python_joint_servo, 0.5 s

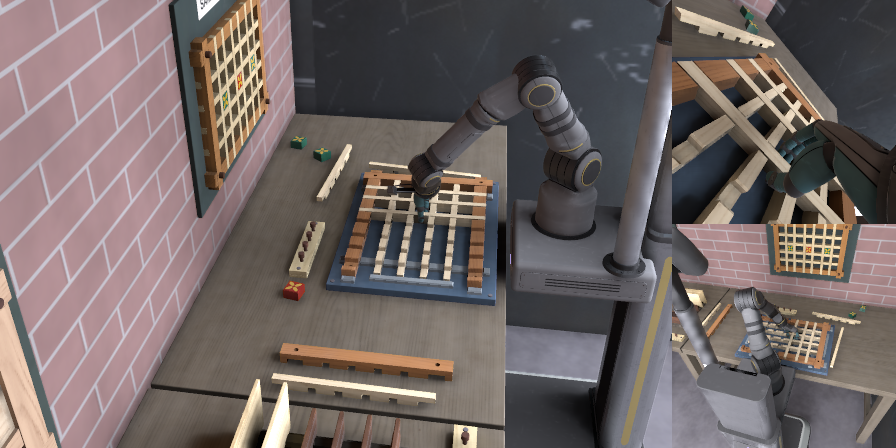R joints -47 25 -36 123 -29 49 123, 397 -26 19, -1 0 -100, 1 -100 0, 18, tips 13 24 104, 17 54 105, 4 55 105. Torso joints 521. Base. Camera 275 1659 1072, 17 -83 -54, -98 -18 -2
arm.servo_j([-0.824, 0.433, -0.631, 2.153, -0.512, 0.855, 2.155])
arm.gripper.move(0.018)
arm.move_thumb(0.013, 0.024, 0.104)
arm.move_index(0.017, 0.054, 0.105)
arm.move_middle(0.004, 0.055, 0.105)
torso.move(0.521)
base.move(0.000, 0.000, 0.000)

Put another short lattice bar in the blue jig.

arm.servo_j([-0.817, 0.318, -0.680, 2.155, -0.559, 0.929, 2.096])
arm.gripper.move(0.020)
arm.move_thumb(0.013, 0.023, 0.104)
arm.move_index(0.018, 0.056, 0.105)
arm.move_middle(0.004, 0.056, 0.105)
